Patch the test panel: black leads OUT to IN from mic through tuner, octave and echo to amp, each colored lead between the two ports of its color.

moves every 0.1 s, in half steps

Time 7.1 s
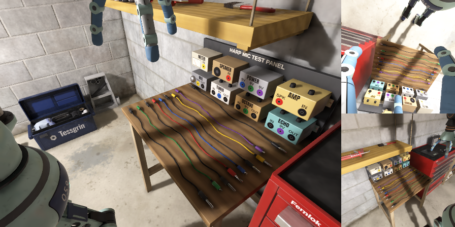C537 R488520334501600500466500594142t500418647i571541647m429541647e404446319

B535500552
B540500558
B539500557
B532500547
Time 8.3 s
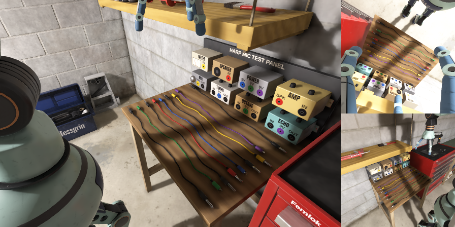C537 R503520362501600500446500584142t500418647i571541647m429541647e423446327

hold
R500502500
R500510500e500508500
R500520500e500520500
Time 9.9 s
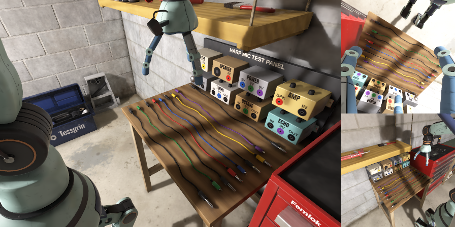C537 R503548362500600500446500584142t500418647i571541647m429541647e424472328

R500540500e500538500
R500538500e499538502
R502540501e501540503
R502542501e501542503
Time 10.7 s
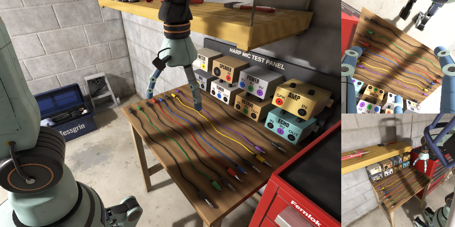C537 R503566362500600500446500584142t500418647i571541647m429541647e424490329

R500540500e499542502
R500538500e499542502
R500538500e498542504
R500540500e498544504
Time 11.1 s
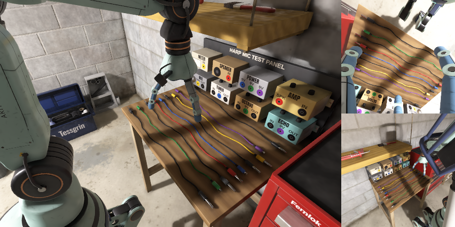C537 R503575362500600500446500584142t500418647i571541647m429541647e424500329

R500538500e498544504
R500538500e497542503
R498538499e497540503
R498536499e497538501
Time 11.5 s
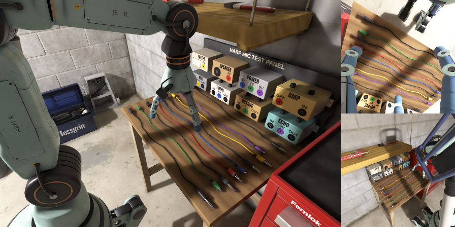C537 R503583362500600500446500584142t500418647i571541647m429541647e423509330

R498532499e497536501
R500526500e497534501
R500520500e497522501
R500512500e498510499
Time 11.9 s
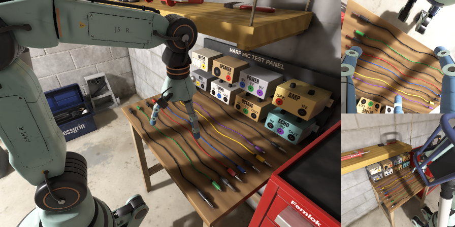C537 R503589362500600500446500584142t500418647i571541647m429541647e422516330

hold
R500502500
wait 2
E494494
E476476
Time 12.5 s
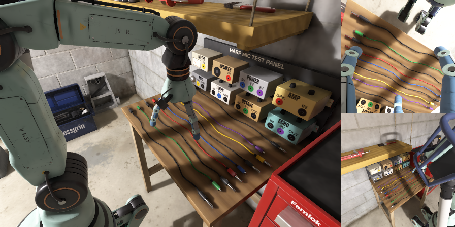C537 R503590362500600500446500584142t500418647i571541647m429541647e422516330

E456456
E450450
E463463
hold
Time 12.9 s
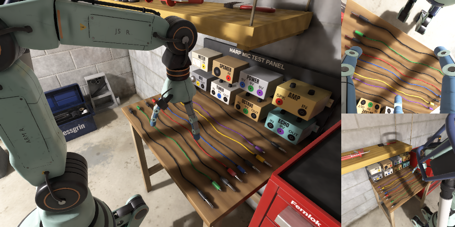C537 R503590362500600500446500584142t500418647i571541647m429541647e422516330

hold
hold
hold
hold
hold
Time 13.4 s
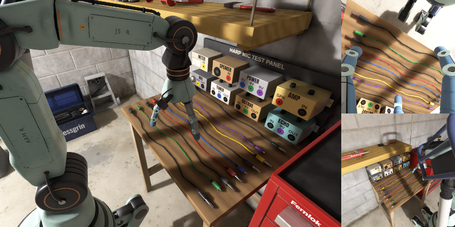C537 R503590362500600500446500584142t500418647i571541647m429541647e422516330

R509508504498500498500t500505500i495497500m505497500
R521520506494500497500t500512500i490494500m510494500
R538534514489502494500i490494500m510494500
R553546519483504491500t500510499i491495499m509495499
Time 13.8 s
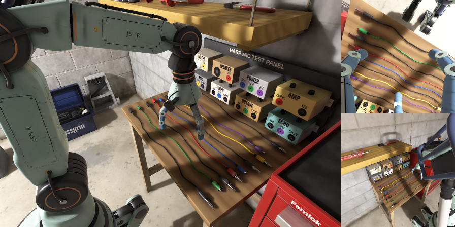C537 R509595364504600494447507584124t500429647i561535647m439535647e427516331

R568556526480504488500t500506500i491495500m509495500
R580562530476502485500t500505500i490495500m510495500
R585564533476502485500t500505500i490494500m510494500
R587562535476504485500t500507500i490494500m510494500
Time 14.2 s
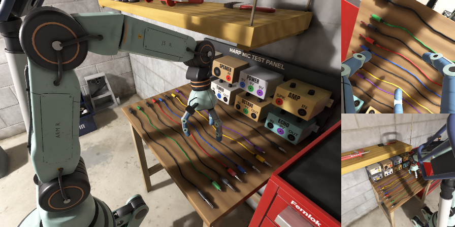C537 R527608370513596477450527583102t500437647i550529647m450529647e446521340

R587556535476504485500t500508500i490494500m510494500
R588550538478502486500t500508500i490494500m510494500
R590538540484502487500t500508500i490494496m510494496
R592528540488502489500t500508500i490494492m510494492
